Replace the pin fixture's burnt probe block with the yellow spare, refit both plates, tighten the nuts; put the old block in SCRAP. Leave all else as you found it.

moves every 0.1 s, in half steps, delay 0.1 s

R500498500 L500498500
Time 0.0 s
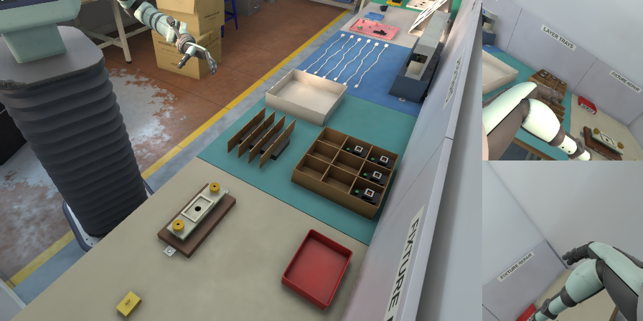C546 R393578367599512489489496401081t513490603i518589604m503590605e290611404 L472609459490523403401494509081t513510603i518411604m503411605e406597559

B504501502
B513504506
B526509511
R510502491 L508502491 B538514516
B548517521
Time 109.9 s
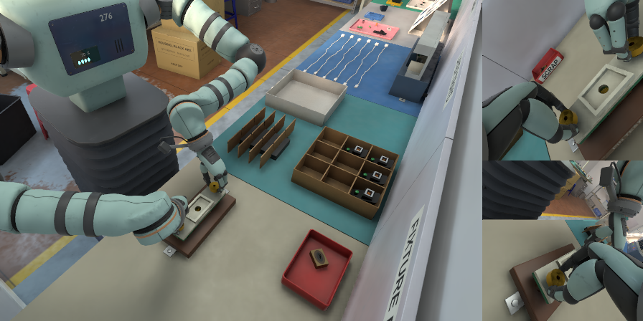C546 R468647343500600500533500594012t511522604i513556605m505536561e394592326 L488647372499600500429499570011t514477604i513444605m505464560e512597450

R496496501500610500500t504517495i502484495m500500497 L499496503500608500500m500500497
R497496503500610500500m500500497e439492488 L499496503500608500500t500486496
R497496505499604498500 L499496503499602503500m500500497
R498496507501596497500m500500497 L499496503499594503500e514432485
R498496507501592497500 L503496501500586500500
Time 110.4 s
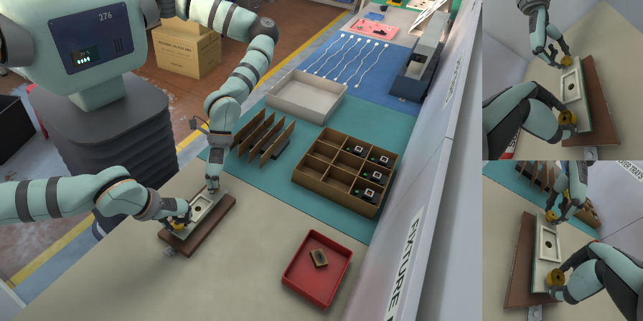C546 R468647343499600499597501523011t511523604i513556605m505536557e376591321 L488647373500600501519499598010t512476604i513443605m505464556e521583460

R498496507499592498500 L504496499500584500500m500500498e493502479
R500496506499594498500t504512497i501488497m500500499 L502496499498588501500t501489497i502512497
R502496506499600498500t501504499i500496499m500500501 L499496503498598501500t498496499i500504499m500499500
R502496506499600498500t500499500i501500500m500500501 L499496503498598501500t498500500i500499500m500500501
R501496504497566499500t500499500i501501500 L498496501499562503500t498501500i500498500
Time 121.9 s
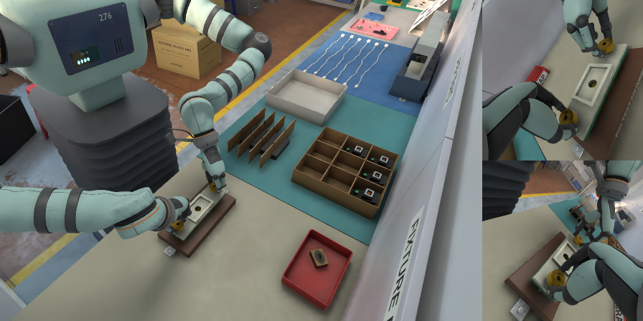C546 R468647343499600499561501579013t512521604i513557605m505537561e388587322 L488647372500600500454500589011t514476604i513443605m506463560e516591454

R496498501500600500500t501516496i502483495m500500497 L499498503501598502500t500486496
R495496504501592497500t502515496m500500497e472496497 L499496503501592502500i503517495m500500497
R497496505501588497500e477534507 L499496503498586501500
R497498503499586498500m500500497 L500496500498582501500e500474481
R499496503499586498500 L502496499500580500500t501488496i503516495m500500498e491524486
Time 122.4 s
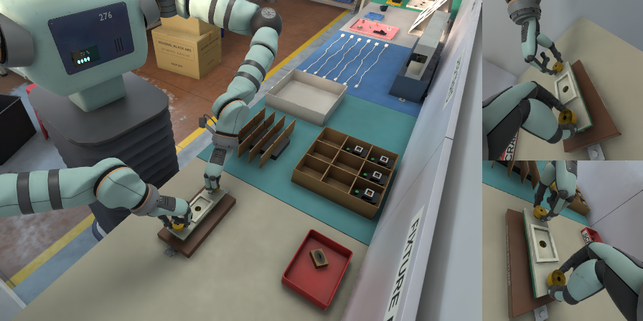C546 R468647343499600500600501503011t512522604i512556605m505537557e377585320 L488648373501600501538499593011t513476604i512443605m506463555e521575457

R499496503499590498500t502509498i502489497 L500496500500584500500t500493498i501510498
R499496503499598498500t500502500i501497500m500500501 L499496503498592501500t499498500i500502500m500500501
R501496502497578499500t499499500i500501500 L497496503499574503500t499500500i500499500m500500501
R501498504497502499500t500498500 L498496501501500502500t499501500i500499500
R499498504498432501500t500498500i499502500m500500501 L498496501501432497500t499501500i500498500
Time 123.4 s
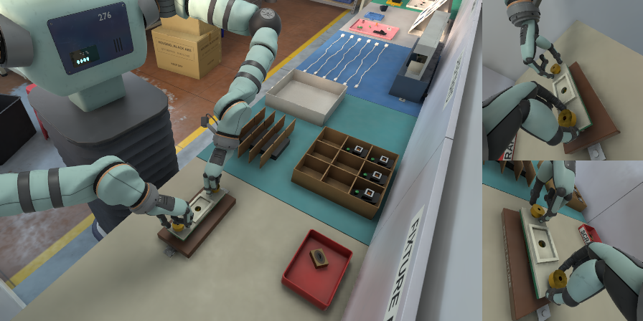C546 R468648344499600500599501513020t512517604i512562606m505537558e377587320 L488648373500600502529498596019t512482604i512437605m506463555e521576457

R502494499500404500500t500499500 L503496501497406499500t500502500m500500505
R503494501501400497500t500504500i500494500m500500503 L500496500499402498500t500496500i500504500m499500506
R501494502503396497500t500505500i500493500 L500496500499400498500i500506500
R499496503502392499500 L500496500501398497500
R499496504500392500500t500504500i500495499 L499498503501396497500t500496500i500505500
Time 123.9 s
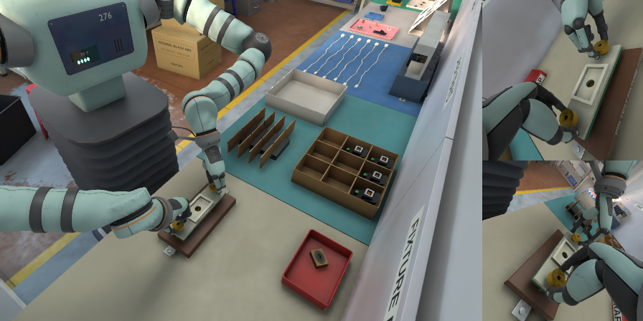C546 R468647343500600500549500587015t513520604i512559606m505536562e386586321 L488647372499600500443499582015t512480604i512441606m505464562e516592456

R499496504500420500500t500501500i501495499 L499498503501422497500t501498500i501504499
R499496503500500500500t501506498i502490497m500500499 L499498503501500497500t502492498i502510497m500500498
R499496503499572503500t501513496i503485496m500500497 L499498503501570497500t502485496i502515496m500500497e533470538
R496496501498602501500t501515496i502484496 L497496503499598498500t501484495i502515495
R496496501498608501500t502515496i502485495m500500497e426478474 L497496503500604500500t501484495i502515495m500500497
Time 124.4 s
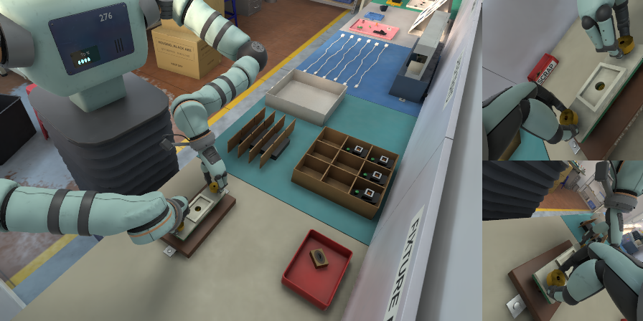C546 R468647343499600500542500591012t512522604i514556605m505536560e393587324 L488647372500600500437500577012t513478604i513443605m505463561e513596452

R498496501500608500500m500500497 L499496503500602500500i502516495
R498496501499604498500i502484495 L499496503501598502500t501486496i502517495m500500497
R495496504501596497500i501485495m500500497e472496497 L499496503501594502500
R496496506501592497500t503515496e475540508 L499496503499590503500
R497496505499594498500 L501496502498588501500m500500497
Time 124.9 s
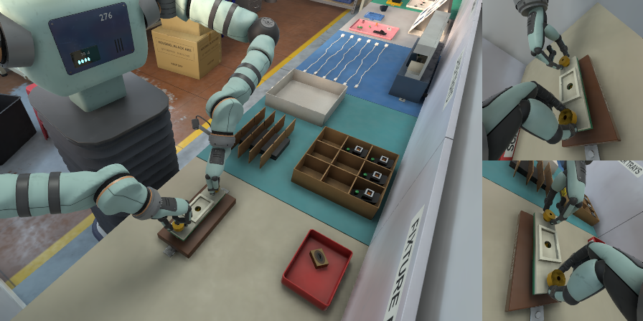C546 R468648343498600500598502519011t511522604i513556605m505536556e379581319 L488648373500600502523498597011t513476604i512442605m505463557e521583460

R499496503499596498500t504514496m500500498 L500496500498588501500
R499496503499598498500t502507498i501492498m500500499 L500496500500592500500t500493498i501509498m500500499
R499496504499604498500t499500500i500499500m500500501 L499496503501598502500t499500500i500499500m500500502
R501496504499558496500t499499500i500501500 L498496501499556503500t499501500i500499500m500500502
R501496504499474496500t499498500i500501500m500500501 L498496501498474501500t499501500i500499500
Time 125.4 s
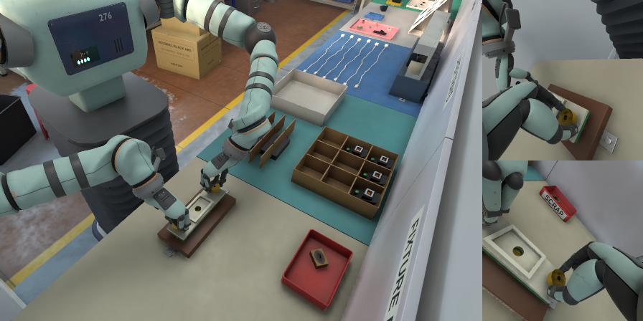C546 R468648343499600501577501437013t512521604i512557605m505536555e382596324 L488648372500600501588500548013t513478604i512441605m505464556e518583452

R497496503499420498500t500498500i500502500 L499496503499420498500t499501500i500498500
R497494503500408500500t500498500i500503500 L497496503499410498500t500502500i500497500
R499496503500408500500t500497500i500504500 L495496504500414500500t500503500i500496500
R501496502501408497500 L495498504501416502500t500504500i500498500m500500501e503518522
R500496500501406497500m500500502 L496498501499414503500m500500503e492568528
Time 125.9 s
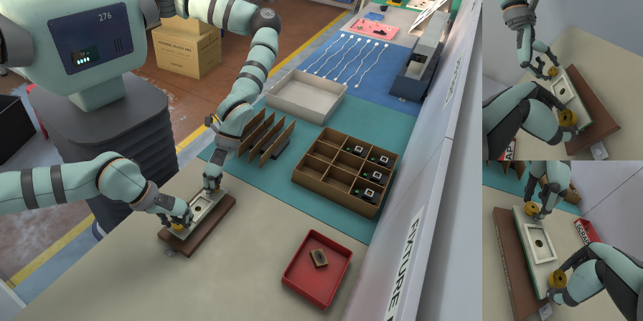C546 R468648344499600500600501503018t512518604i512561605m505536556e377587320 L488647373501600501537498593017t512480604i512437605m505463556e521576457

R501494497500404500500t501499500m500500504 L502496499498408501500t500503500m500500504
R502492499502402499500t501501500i500498500m500500506 L503496501499404498500t501499500i501502500m500500505
R501494504503398497500t501505500i500495500 L501496502499400498500t501496500i501506500
R499496504503394497500i501495500 L500496500499398498500
R499496504502392499500i500494500 L500498500501396497500i500505500
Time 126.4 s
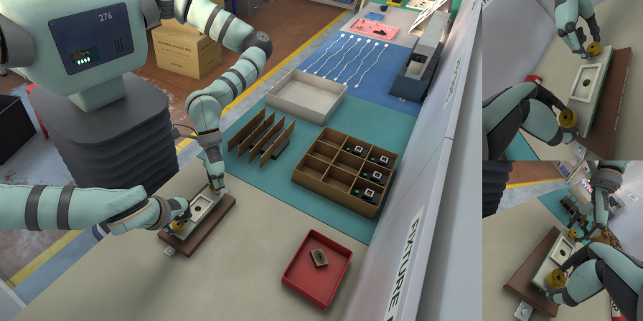C546 R468648343500600500558500582016t512519604i512560605m505536561e385584320 L488647373499600500451499587017t513480604i513439605m505464562e517592458

R499496504500396500500t500504500i500499500 L501498502501398497500t500497501i500499500
R499496504498458501500t500502500i501495499 L499498503501458497500t500499501i500501500
R499496503498544501500t501508498i502490497m500500498e468494487 L499498503501542497500t500495499i500507498m500500499
R497496503498592501500t501514496i502484495m500500497 L499498504501588497500t501489497i501514497m500500497
R496496501498606501500t502515495 L499496504499602498500t501485495i502516495
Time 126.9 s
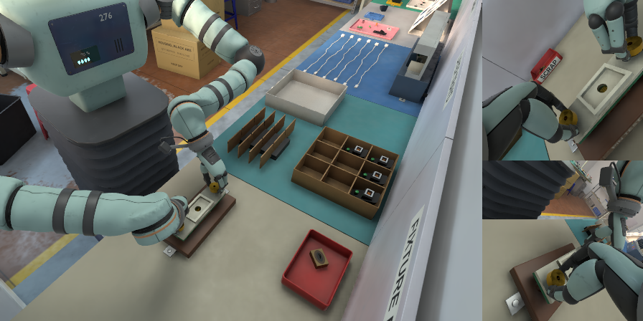C546 R468647343500600500533500594012t512522604i513557605m505536561e395586324 L488648372499600500430499571012t513478605i513443605m505464562e511598451

R498498501500604500500t503515496i502484496m500500497 L499496503500600500500m500500497e540450544
R498498501500600500500m500500497 L499496503500596500500t500486496i503518495m500500497
R497496503499596498500 L499496503501594502500
R496496506501592497500m500500497e475510500 L499496503501590502500m500500497
R496498506501590497500 L501496502499586503500t501487496
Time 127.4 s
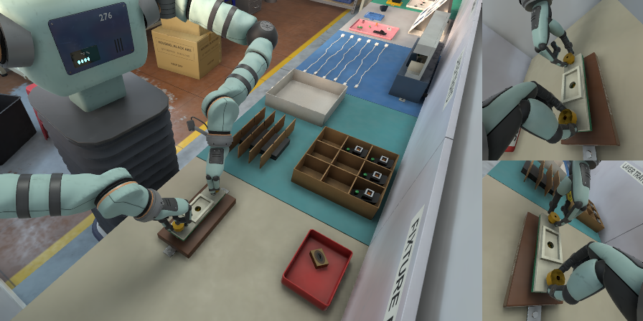C546 R468648343499600499596501529011t513522604i513556605m506536557e380579318 L488648373500600501513499599010t513476604i513443605m505464557e520585460

R497498505499594498500 L501496502500588500500
R499496504499596498500t502512497i501487496m500500499 L501496502500590500500t501489497i502514496m500500498
R499496504499602498500t501504499i500495499 L501496502499596503500t500496499i501505499m500500499
R501498504500602500500t500499500i500501500m500500501 L499496503499596503500t499500500i500499500m500500501
R501496504498566501500t500499500 L499496503498564501500t499501500i500498500
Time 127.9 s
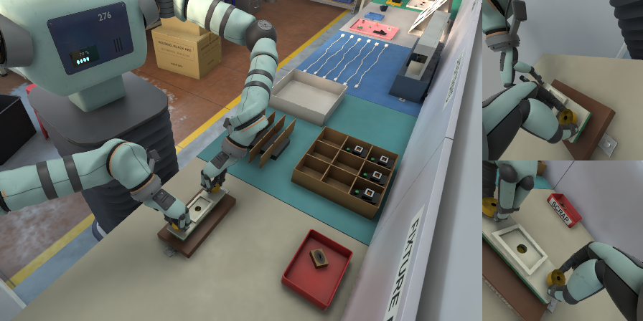C546 R468647343500600501582500442012t512522604i512557606m506536554e381592323 L488648372500600500583500555011t513477604i513443605m505464555e519583454

R499496503497524499500t501499500i501502500 L498496501500524500500t499502500i500498500
Rt501499500i500503500 Lt499502500i500498500
R499496503498500501500t501496500i500505500m500500501 L496496501500500500500t499505500i500496500m500500501
Rt502495500m500500503 Lt500505500i500497500m500500503
R499498503t501496500m500500505 Lm500500505
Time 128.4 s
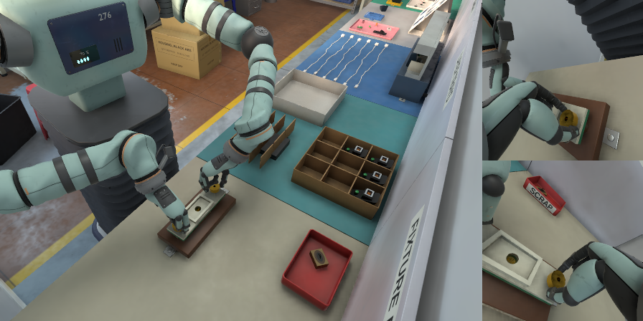C546 R468647344501600500569499427018t512518604i513561606m506536556e385597326 L488647372500600500593500538018t512481604i513439606m505464556e516585449

Rt501499500m500500505
Lm500500503
R498498501500480500500m500500502 L499496503500480500500m500500502
R498498501501438502500 L501498502501438497500
R499496503500408500500 L501498502501410497500
